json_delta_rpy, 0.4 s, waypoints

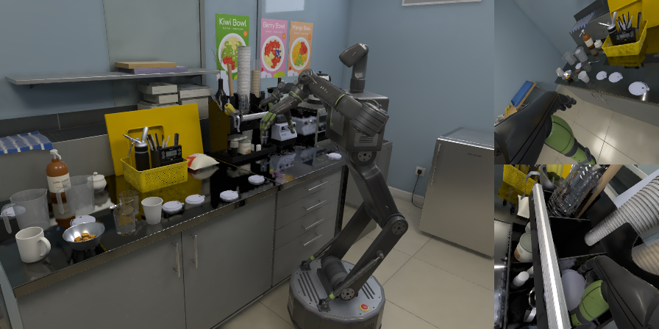R 300 -787 248, 6 -12 -99, 99 -10 7, 57, tips 15 -3 124, 15 94 126, 6 45 66, -10 42 59, -22 40 53. L 427 226 390, 0 0 -100, -100 0 0, 96, tips 15 12 123, 21 -106 124, 4 -106 125, -13 -107 122, -28 -104 102. Base. Camera 710 1489 707, -12 -93 -33, -99 12 2

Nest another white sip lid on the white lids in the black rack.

{"right": {"position": {"x": 0.0, "y": 0.0, "z": -14.0}, "rotation": {"roll": -0.4, "pitch": -0.3, "yaw": -0.6}, "grip": 0.44, "thumb": {"thumb_x": 0.8, "thumb_y": 7.1, "thumb_z": 0.9}, "index": {"index_x": -0.6, "index_y": -6.9, "index_z": 0.8}, "middle": {"middle_x": 0.0, "middle_y": 0.0, "middle_z": -0.1}, "ring": {"ring_x": -0.1, "ring_y": 0.1, "ring_z": -0.1}, "little": {"little_x": 0.4, "little_y": 0.0, "little_z": 0.7}}, "left": {"position": {"x": -0.8, "y": 0.0, "z": -0.4}, "rotation": {"roll": 0.1, "pitch": 0.0, "yaw": 0.1}}}
